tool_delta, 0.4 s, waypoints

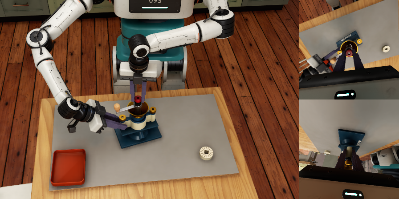R -75 1149 875, 71 66 25, -34 0 94, 22. L -12 1015 898, 0 100 0, 100 0 -5, 26. Base. Camera 1254, 2 75 66, 100 -3 0

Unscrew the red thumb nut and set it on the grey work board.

R500501500500500500478 L500500500500499398474 B500500500
